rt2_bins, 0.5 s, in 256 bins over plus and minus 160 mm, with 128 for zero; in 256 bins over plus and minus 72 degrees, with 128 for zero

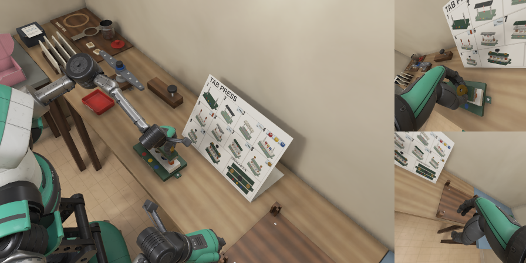R 440 -411 258, 0 0 -100, 100 -1 0, 50, tips 15 14 124, 24 79 126, 7 79 126, -10 40 66, -21 39 59. L 516 12 142, 1 0 -100, -57 -82 -1, 21, tips 17 -28 124, 24 -63 126, 6 -64 125, -10 -40 61, -21 -39 56. Base. Camera 313 -658 1064, 27 58 -77, 91 -42 0

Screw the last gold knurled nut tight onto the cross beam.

0 128 128 128 128 128 128 122 128 128 128 128 128 128 128 128 128 128 128 128 128 128 128 127 128 128 128 129 23 239 127 126 127 128 129 127 128 129 127 128 128 126 128 127 126 128 128 128
